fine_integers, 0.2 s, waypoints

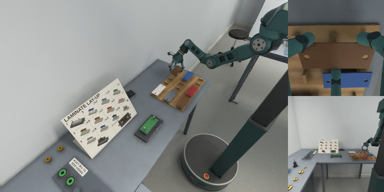R 612 -31 66, 8 -1 -100, -32 -95 -2, 77, tips 0 -46 152, 39 23 153, -42 24 153. Base. Camera -84 947 934, 52 -46 -72, -66 -75 -1
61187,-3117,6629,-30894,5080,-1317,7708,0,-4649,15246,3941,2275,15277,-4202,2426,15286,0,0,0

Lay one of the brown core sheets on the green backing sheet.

59661,522,8241,-30525,5030,-3020,6171,0,-4550,15228,3662,2103,15255,-3689,2119,15250,-11,0,4
